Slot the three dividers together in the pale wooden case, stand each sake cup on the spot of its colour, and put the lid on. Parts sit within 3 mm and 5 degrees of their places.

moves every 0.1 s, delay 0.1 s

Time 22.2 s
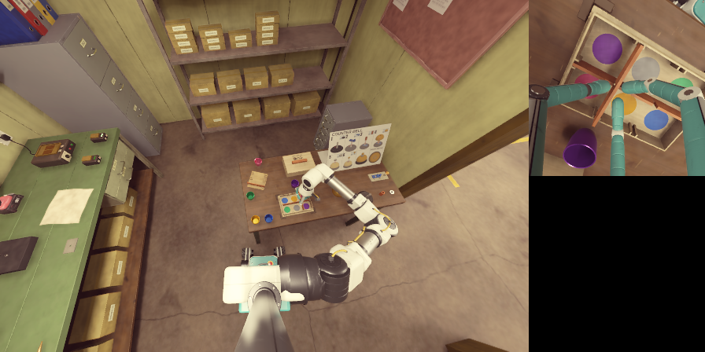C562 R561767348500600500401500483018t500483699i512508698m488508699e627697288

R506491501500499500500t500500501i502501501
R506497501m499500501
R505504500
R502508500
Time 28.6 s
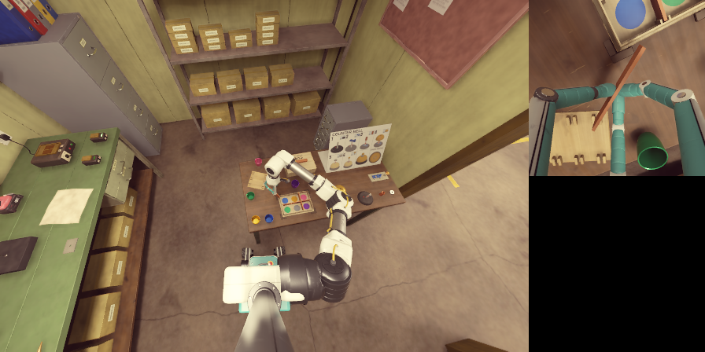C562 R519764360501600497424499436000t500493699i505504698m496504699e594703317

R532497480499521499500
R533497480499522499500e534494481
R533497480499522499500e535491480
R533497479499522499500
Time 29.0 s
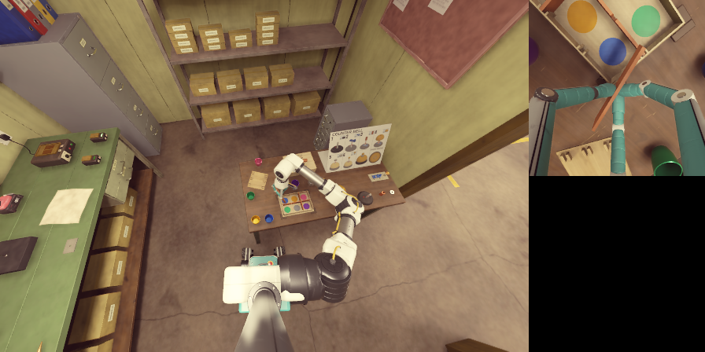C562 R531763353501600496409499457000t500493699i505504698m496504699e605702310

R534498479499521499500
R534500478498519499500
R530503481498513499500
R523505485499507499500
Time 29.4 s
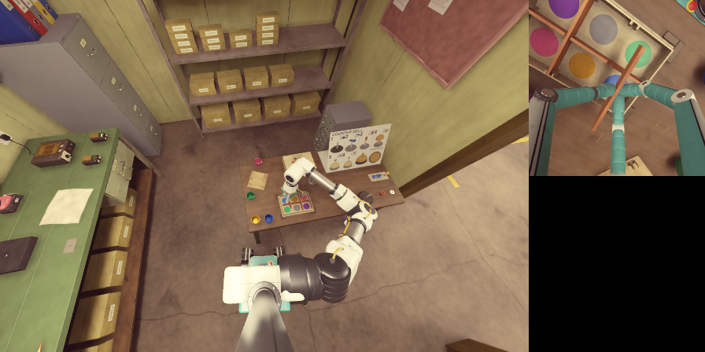C562 R542764346501600494402500479000t500493699i505504698m496504699e615700302

R513504491
hold
hold
hold
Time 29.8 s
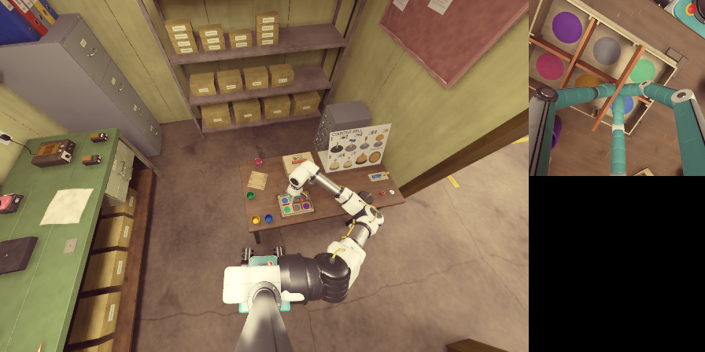C562 R545765344501600494402500481000t500493699i505504698m496504699e617700299

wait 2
R499502500500501500500
R500505500500502500500
R500507501
R499506501
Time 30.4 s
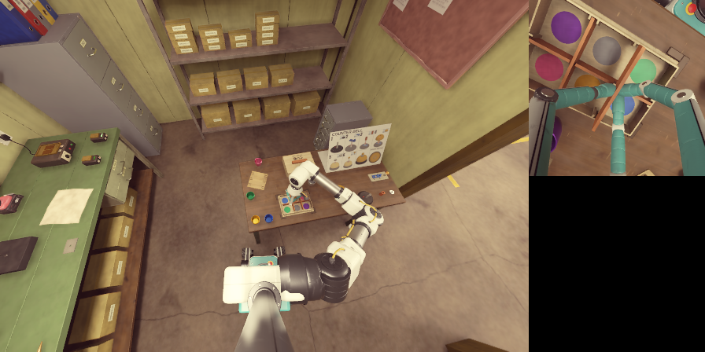C562 R546766345501600494402500482000t500493699i505504698m496504699e617700299

R499505500501500500500
R499504500502500500500
R499504498503500500500
R499504498504500501500t500516494i482488491m517486491
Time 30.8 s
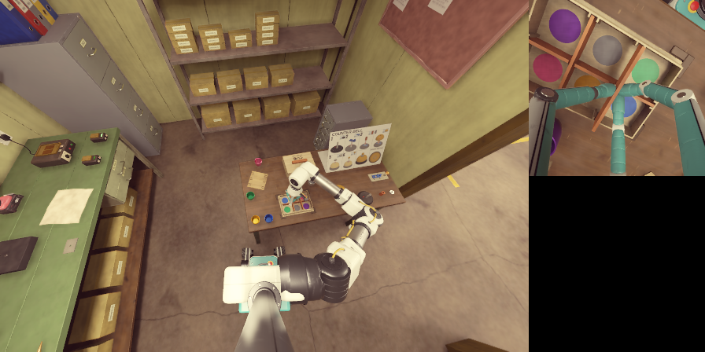C562 R546768345501600495401500483000t500493699i505504698m497504699e617701298

R499505497505500501500
R500505497
R500503498503500500500
hold
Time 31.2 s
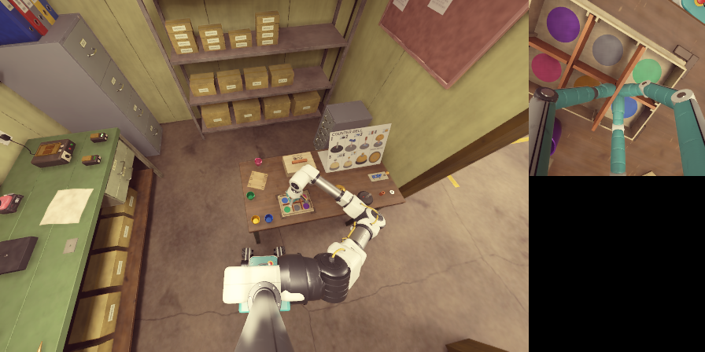C562 R546770345500600500402500483000t500493699i505504698m496504699e619701296

hold
hold
Rt500508497i491494496m509493496
Rt500499500i500500501m501500500
R499499499i501500500m499500500
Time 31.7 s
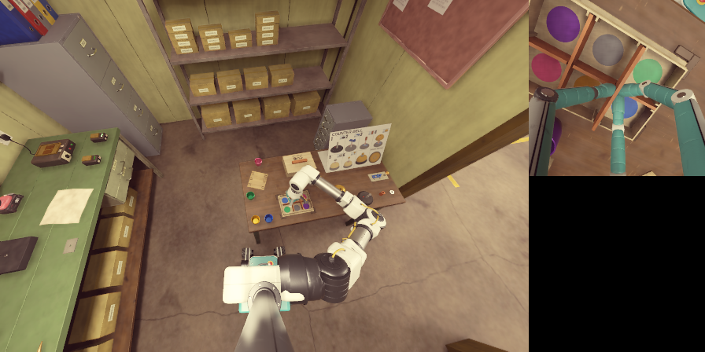C562 R546770345500600501402500483001t500492699i505504698m496504699e619701296

Rt500499500i501501500m499501500
R499498499t500499500i502501500m498501500
R499497499t500498500i502501500m498501500
R499491499t500492500i508503500m490504500
R500486499500499500500t500493500m491503500
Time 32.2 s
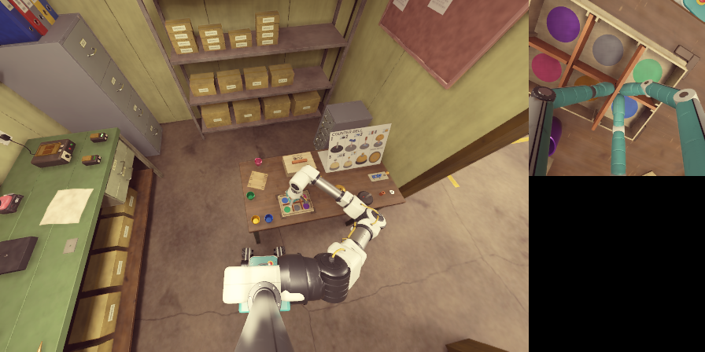C562 R546770345500600500402500483008t500489699i508506699m493506699e619701296

R501484499t500496500
R503486500m498500500
R505492501
R507498502
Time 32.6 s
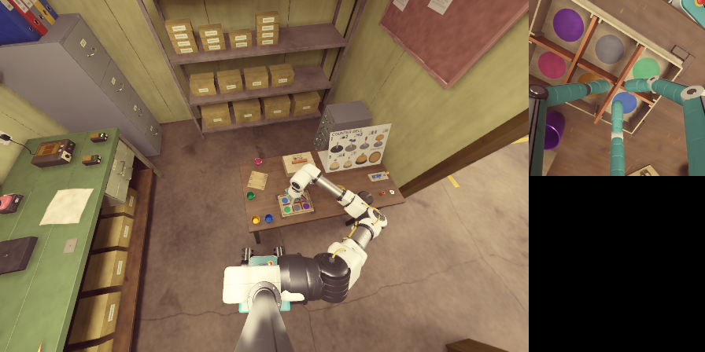C562 R546766345500600500402500482022t500483699i515509699m485509699e620699296

R505504501
R503508500i500500501
R500510499
R499511499
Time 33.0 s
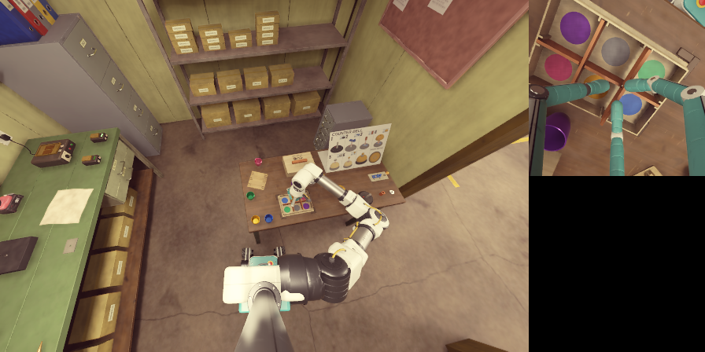C562 R548766346500600500402500482022t500483699i515509699m485509699e621699295

R499513499
R499513499m499500501
hold
R499505499
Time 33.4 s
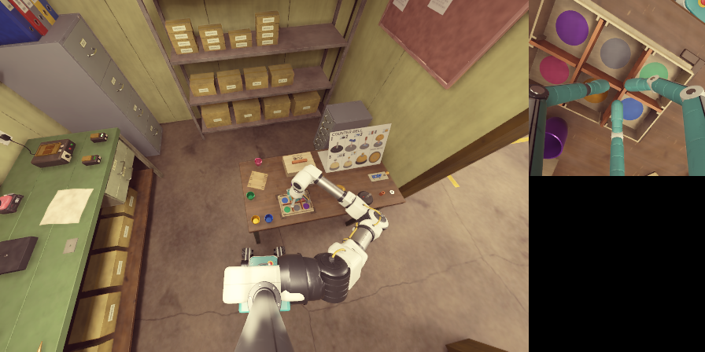C562 R548770346500600500402500482021t500483699i515509700m486509699e621700294

hold
hold
R499494498t500494501i506504501m493504501
R495486495500499500500t500488501i513507501m487508501
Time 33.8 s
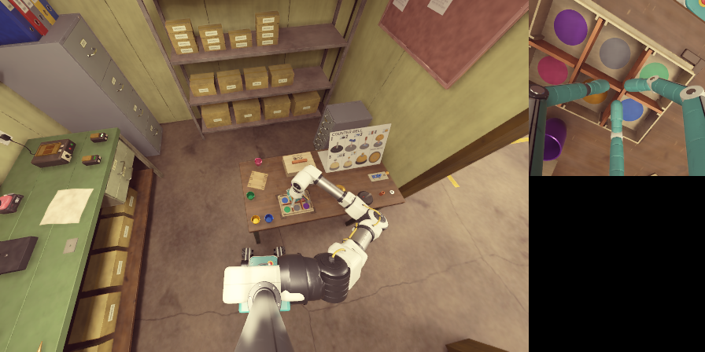C562 R548770346500600500402500482023t500482699i515509699m484509699e621700295

R481479487500494500500t500484500i519510500m482510500
R466479476500489500500t500483499i515509499m485509499
R453483468500485500500
R448488465500483499500t500494500i503502500m497502500
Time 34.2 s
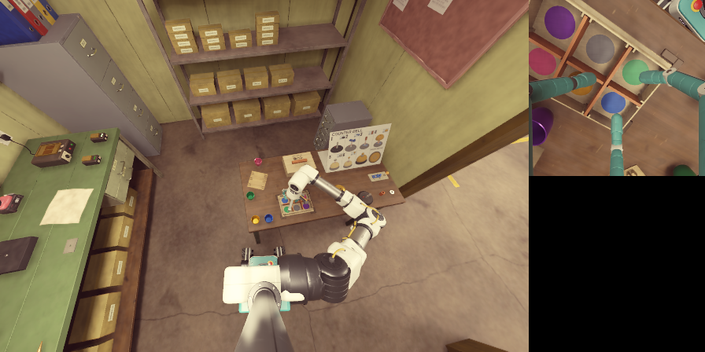C562 R541765341500600500403500474064t500462699i534520699m466520699e619700297

R446492463500482499500
R446494462500481500500e468511523
R447496463500481500500e468503527
R451498466500483500500e468501526
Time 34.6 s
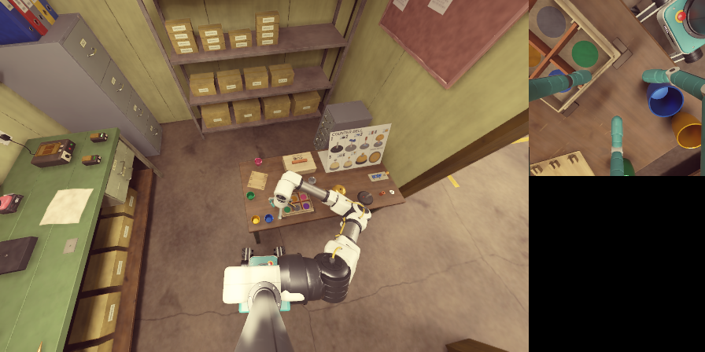C562 R521762327500600501413500451069t500459699i535521699m465521700e605705307

R461503473500488500500e472504518
R472506480
R484505488
hold
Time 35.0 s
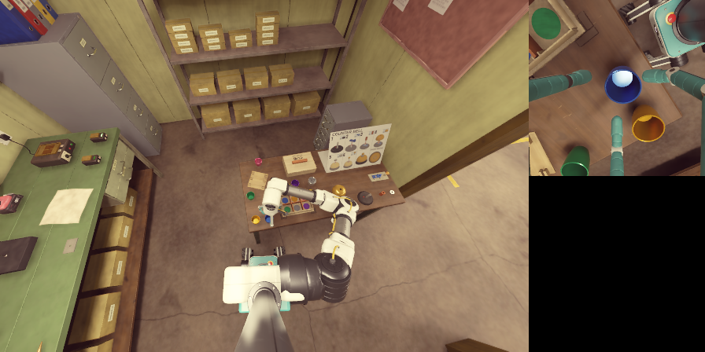C562 R510764319500600501418501442069t500459699i535521699m465521700e597707312

hold
hold
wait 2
R499510499t500505500i496497500m504497500
R499519499499500500500
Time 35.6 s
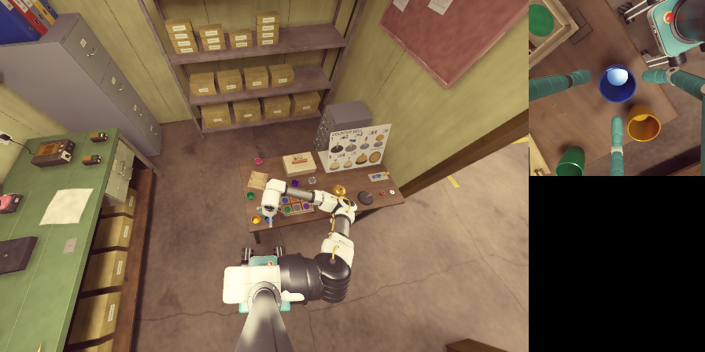C562 R510765319500600501418500442067t500460699i535520700m465520700e597708312

R499521499t500505500i496498500m504497500
R499515499t500505500i495498500m505498500
R499508499t500505500i495498500m505498500
Rt500505500i496497500m505498500
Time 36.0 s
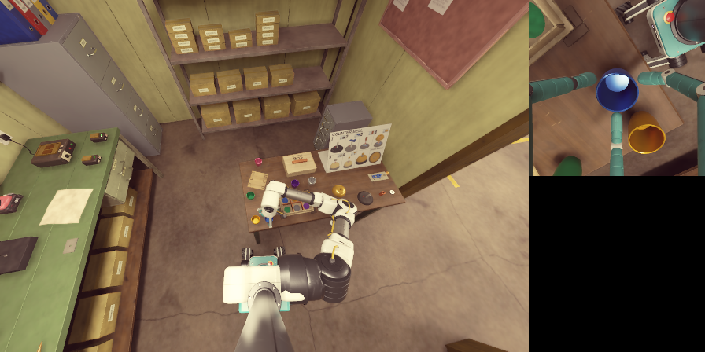C562 R510770319500600500418500442055t500467699i530517700m471517700e597710310

Rt500505500i496497500m505497500
Rt500505500i496497500m504497500
Rt500501500i499500500m501499500
Rt500504499i494497498m506496498
Rt500509498i489493497m512493497
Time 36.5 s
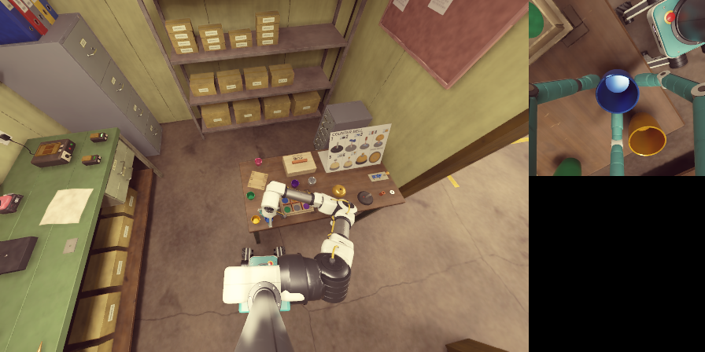C562 R510771319500600500418500442047t500471700i526515700m474515700e597710310

R499498499t500512497i485491496m515491496
R499491499
R500481500m514492496
R503468504e505481511
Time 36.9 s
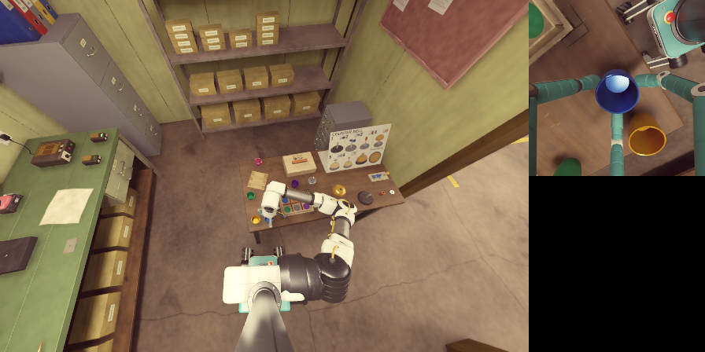C562 R510770319500600500418500442044t500472699i525515699m475514700e597710310

R508459510e511467516
R518459521e519462512
R526465531
R533477539
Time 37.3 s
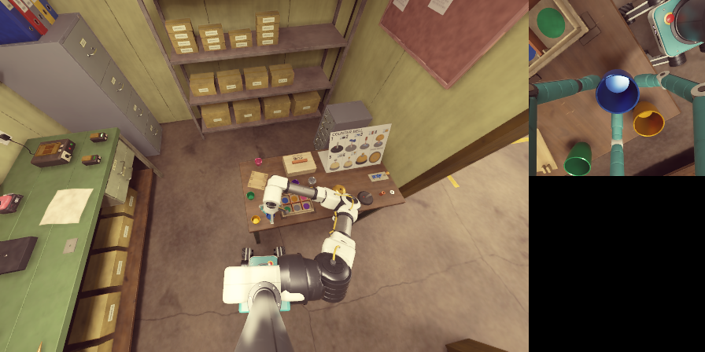C562 R514757324500600500418500442044t500472699i525515699m475515700e602698315

R536487543
R538496545
R537502545
R535511541
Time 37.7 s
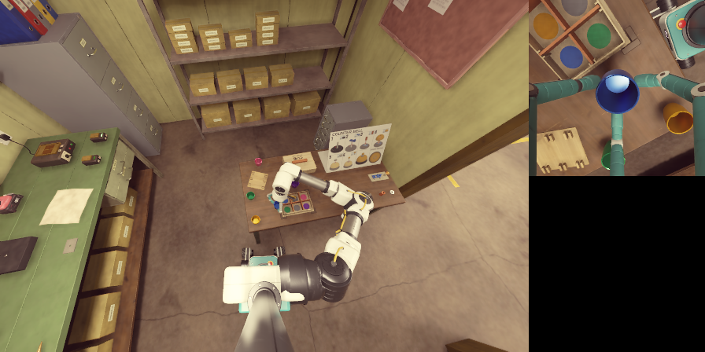C562 R525753337500600499418499442044t500472699i525515699m475515700e609693312

R530518535
R521522524
R511521513
R504514505
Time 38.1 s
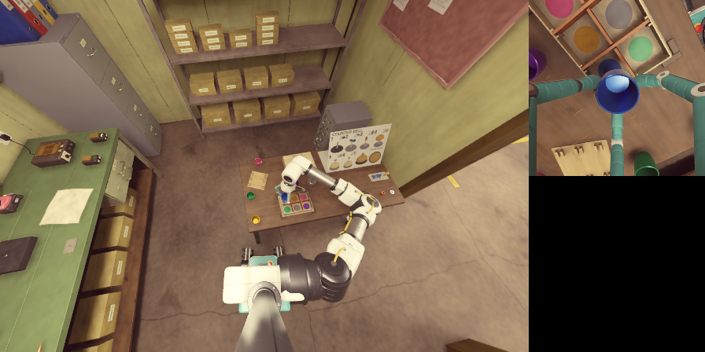C562 R536759350500600499418499442044t500472699i525515699m475514700e614692308

hold
hold
hold
hold
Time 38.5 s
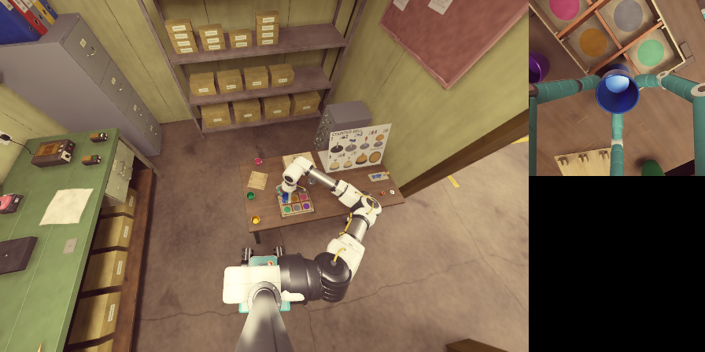C562 R537762351500600500418500442044t500472699i525515699m475514700e614693307

R498509499501499500500
R498518499
R499521499
R499515499
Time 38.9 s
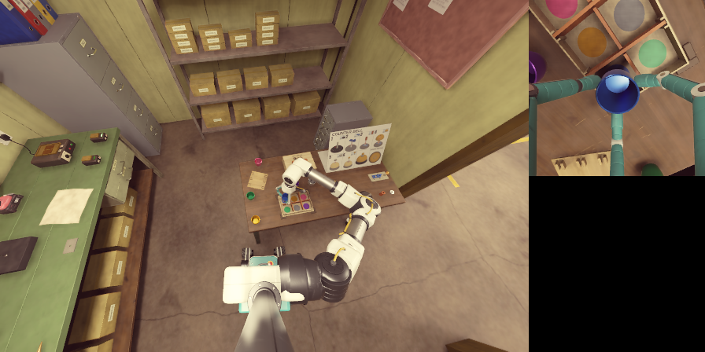C562 R537767351500600500419500442044t500472699i525515699m475514700e613695307

R499508499
hold
hold
hold
Rt500505499i493495498m507496498
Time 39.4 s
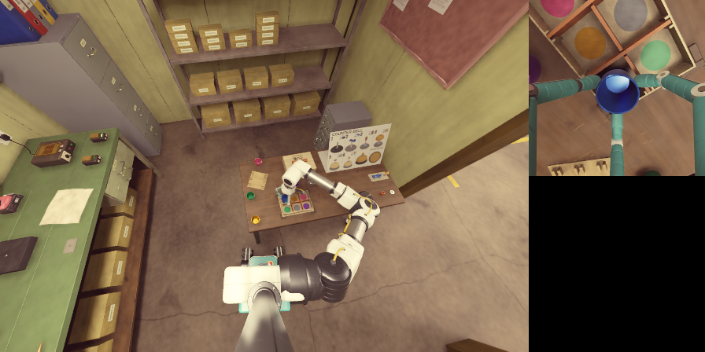C562 R537769351500600500419500442047t500470699i527516700m474515700e613695306

R499499499t500499500i500500501m500500501
Ri501500500m499500500
R499498499t500499500i501501500m499501500
Rt500498500i502501500m498501500
R499495499t500497500i502501500m498501500
R499487498t500492500i507504500m493504500
R496477496t500491500i507504500m492505500
R483471487t500493500i506503500
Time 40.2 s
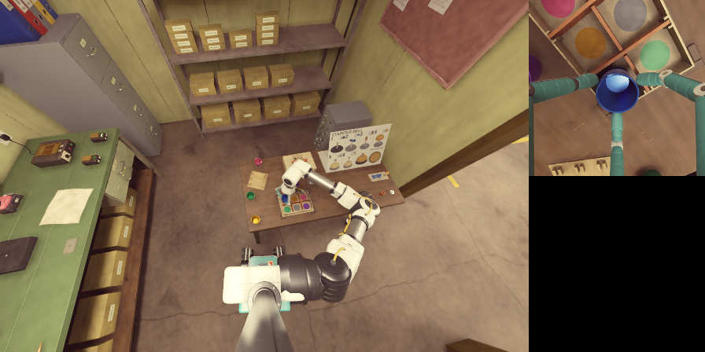C562 R537768351500600500419500442055t500466699i530517700m471517700e613695306

R468470477500498500500
R454476468m499500500
R447484463500497500500
R445492460499497499500e464510522
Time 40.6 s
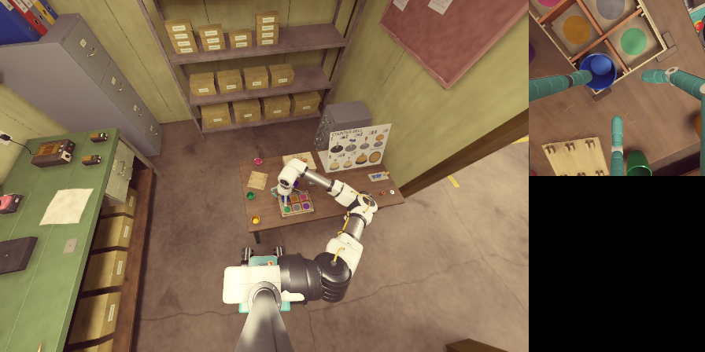C562 R526758343500600501420500440068t500460699i535520700m465520700e606695312

R444496459499497499500
R443499459500497500500e458506523
R444501458500497500500e456503523
R446506460500497500500e455506519
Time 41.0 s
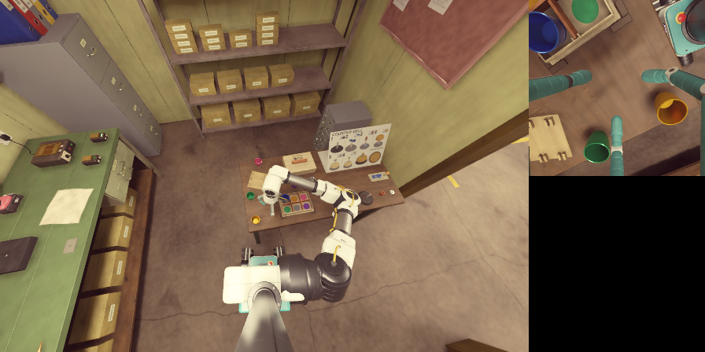C562 R507757330500600501422501437068t500460699i535520700m465520700e591698321

R450511463500497500500e455512513
R461516471
R475518481
R488513490
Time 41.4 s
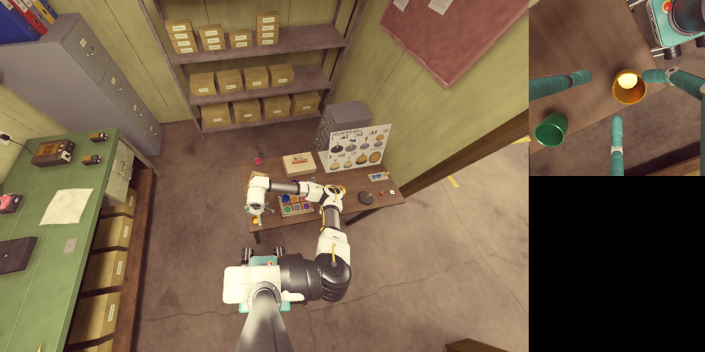C562 R492760319501600501424501435068t500460699i535520700m465520700e579701325

hold
hold
hold
hold
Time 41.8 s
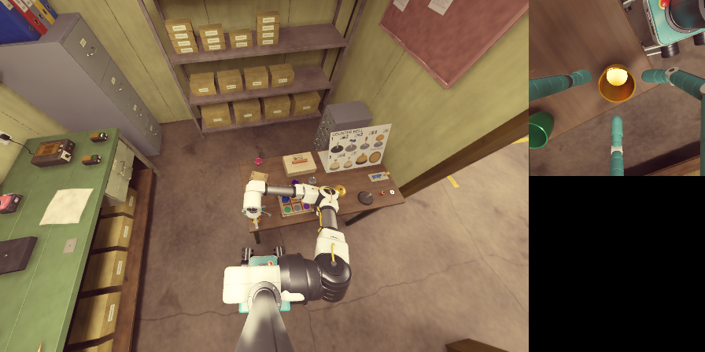C562 R490764317500600501424501435068t500460699i535520700m465520700e577703324

R499510500t500505500i495498500m505497500
R499519500
R499522499499500500500t500505500i495497500m505497500
R499516499t500505500i496497500m505497500
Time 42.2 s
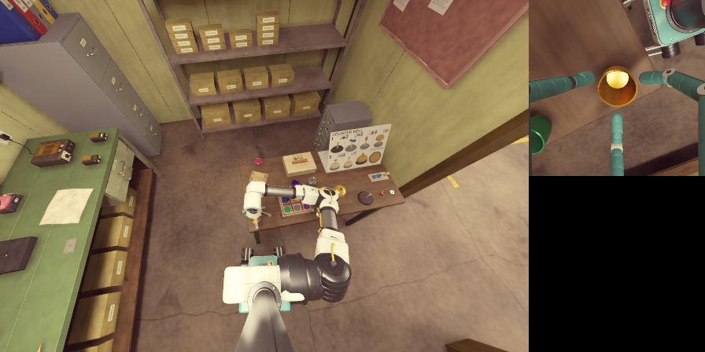C562 R490769317500600500424500435058t500464699i531518700m469518700e577705323

Rt500505500i495497500m505497500
R499503499t500505500i495497500m505497500
Rt500505500i495497500m505497500
Rt500501500i498499499m503499499
Rt500505499i493496498m508496498
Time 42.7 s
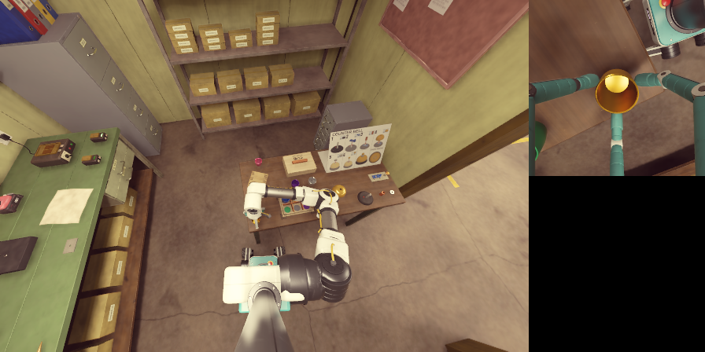C562 R490771317500600500424500435048t500469700i527515700m474515700e578706322

Rt500509497i487493496m513493496
Rt500511497i485491496m515491496
R499497499
R499489499m514491496
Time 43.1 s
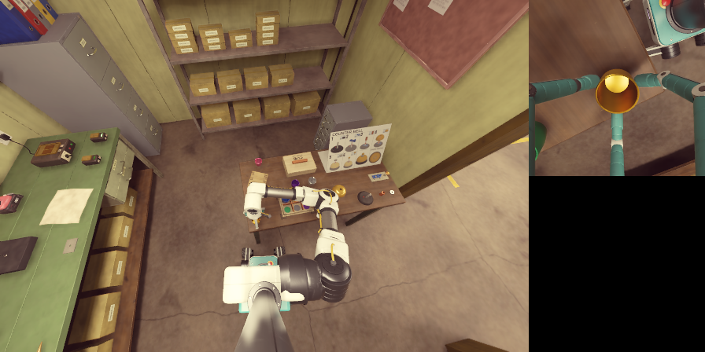C562 R490771317500600500424500435046t500471699i526515699m475515700e578706322

R499478499
R501464500
R504452502500501500500e503471515
R510444506500503500500e510456519
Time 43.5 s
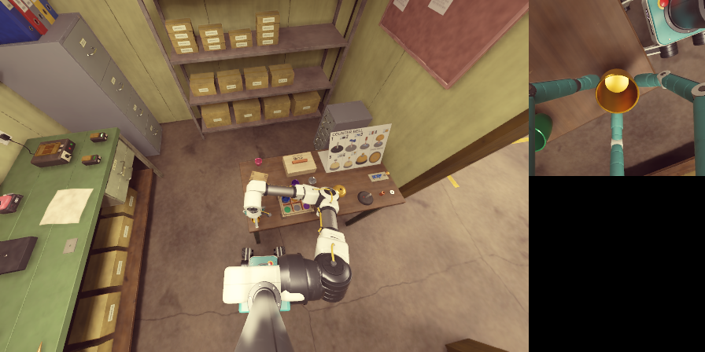C562 R490763317500600500424500435046t500471699i526515699m475514700e577704323

R518444510500503500500e519443519
R530456517500504500500e534452507
R542471523500504500500e547465494
R550485528500504500500e554480482
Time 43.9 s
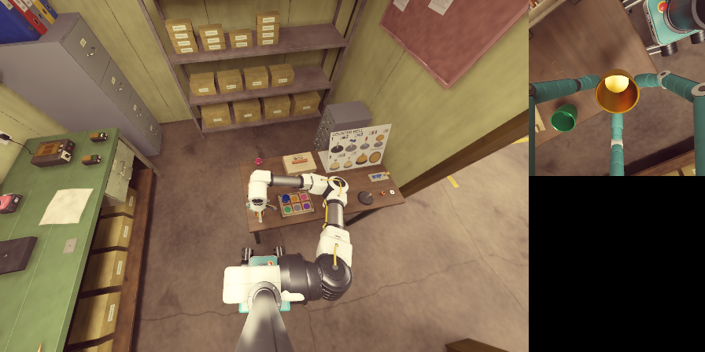C562 R500745323500600500421500439046t500471699i526515699m475514700e588685328

R553493531500504500500
R554497532500504499500
R554499532500504499500
R554499531500504499500
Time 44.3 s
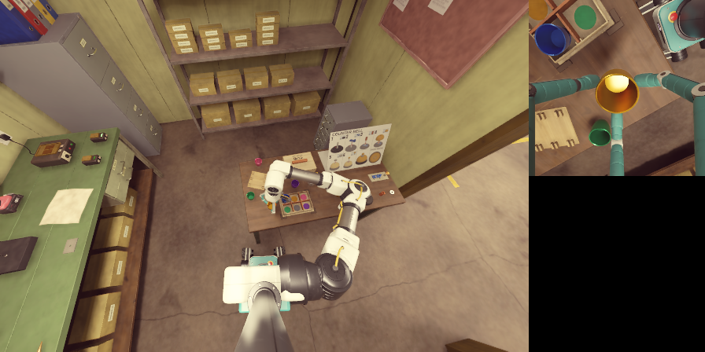C562 R518744334500600500418500442046t500471699i526515699m475514700e605681320

R554499531
R554499531500503499500
R554501531501504499500
R552508530501504500500
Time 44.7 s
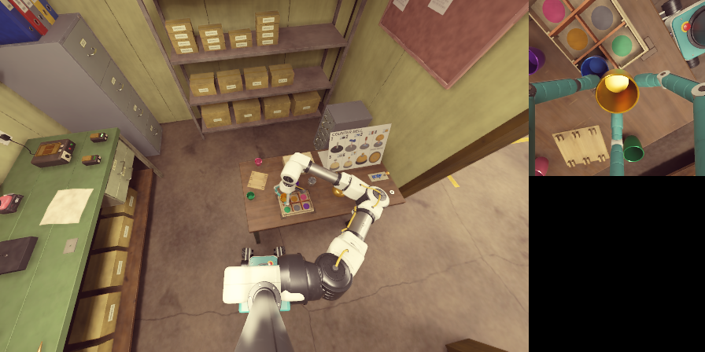C562 R537744345500600500416500446046t500471699i526515699m475514700e618678310

R548518528501504500500
R537532521
R524541514
R511541506
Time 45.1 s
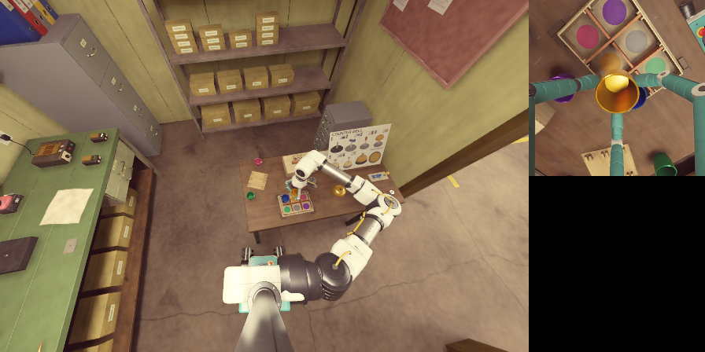C562 R550754353499600500414499449046t500471699i526515699m475514700e623679303

R504532502
R501518500
R500508499
hold
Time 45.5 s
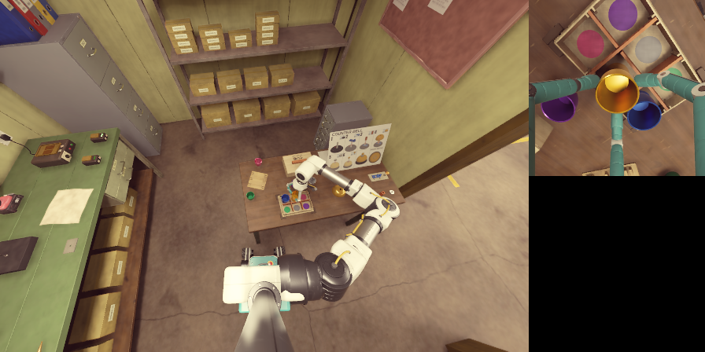C562 R552762354500600500414500449046t500471699i526515699m475514700e623682302

hold
hold
R498508499500501500500
R498518499
R498521499
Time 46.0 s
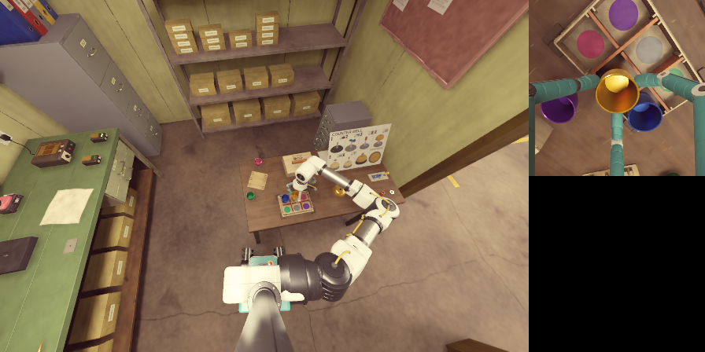C562 R552764354500600500414500449046t500471699i526515699m475514700e623683302

R499516499
hold
hold
hold
